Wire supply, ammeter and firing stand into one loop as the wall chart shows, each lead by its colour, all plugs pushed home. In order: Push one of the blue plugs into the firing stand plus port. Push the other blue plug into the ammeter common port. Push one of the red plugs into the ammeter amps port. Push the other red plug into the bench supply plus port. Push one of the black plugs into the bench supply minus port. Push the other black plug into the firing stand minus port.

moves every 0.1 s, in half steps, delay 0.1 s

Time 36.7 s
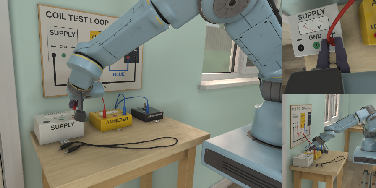C511 R447541397459571556580500559010e536469339

hold
hold
hold
R499508498
R499514498
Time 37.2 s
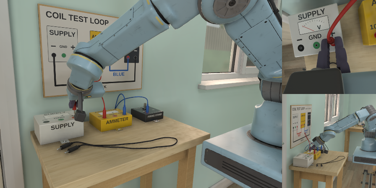C511 R447541397459571556581500559010e535469339

R499514498
R500510500
R500512500
R500514500
R500516500
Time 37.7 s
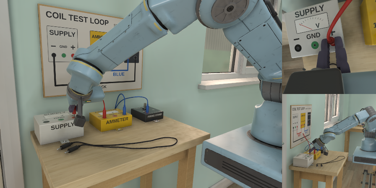C511 R447545397458571557581500559010e534471339

R500520500
R500522500
R500522500
R500524500
hold
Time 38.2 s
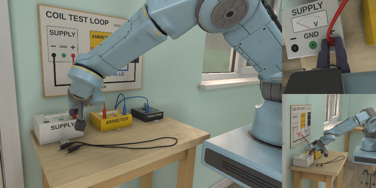C511 R447547397458571557580500559010e534473338

R500508500497500499500
R500502500
R500500500
hold
hold
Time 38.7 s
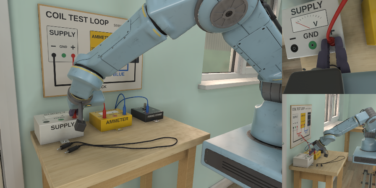C511 R447547397458571556580500559010e534473338

R500500500500500500510
hold
hold
hold
R503492497
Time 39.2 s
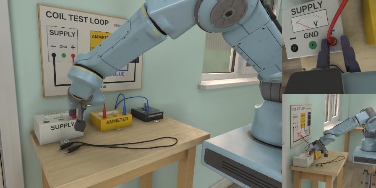C511 R447547396458571556580500560020e534473338

R506476489
R513460479494506496500
R520454470485516491500
R521462472475528486500
R521482476465538482500
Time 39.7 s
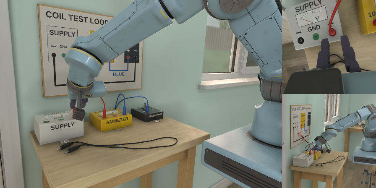C511 R451538391469579553587501550020e538465340

R515500485457544479500e472492553
R514508486454546482500
R512512487452546487500
R510512487451546490500
R506514489450546494500
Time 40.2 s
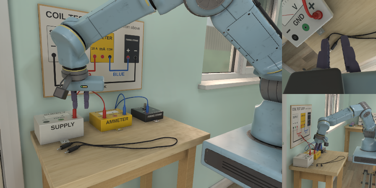C511 R455539387497598521600501509020e530463355

R504518488451546501500
R503518490450546505500
R501518491452546509500
R499518492453546513500
R497520493453546517500
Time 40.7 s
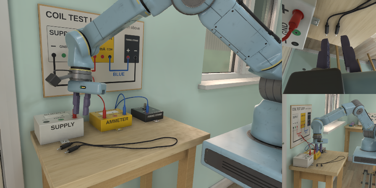C511 R456544383491597478594501466020e528459368

R496520495454546521500e504482535
R494524496456546525500e504484535
R492526497461544527500e505480554
R492528501469540526500e504480572
R495528504477532522500e500488569
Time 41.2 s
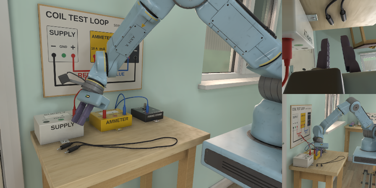C511 R454551382457578455572500431020e529455381

R497528503485522515500e494502544
R498526501492512507500
R499518498497504503500
R500508500499502503500
hold
